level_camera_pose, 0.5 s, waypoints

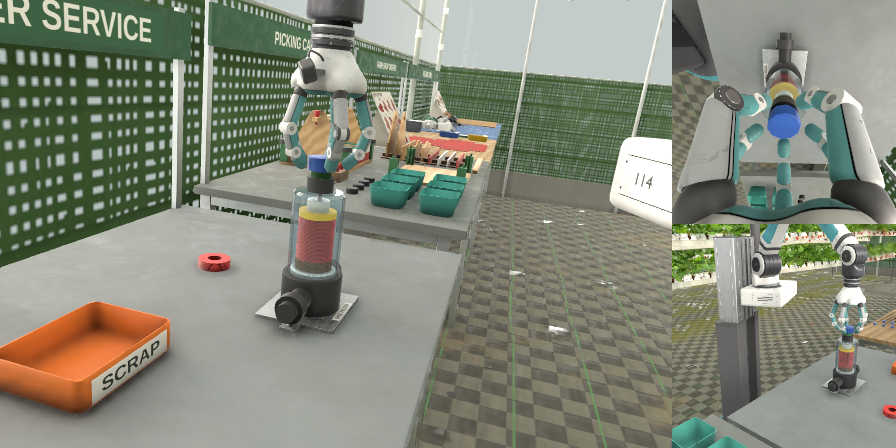R -8 118 775, 0 100 0, -35 0 94, 57, tips 0 -36 146, 34 -11 147, 22 30 147, -22 29 147, -34 -11 147. Base. Camera 353, 2 27 96, 100 -9 0
R498529444500600500465500594057t500500500i500500500m500500500r500500500l500500500 B500500500

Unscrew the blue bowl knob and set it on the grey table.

R498529444500600500563500578057t500499499i501500499m500500499 B499500500
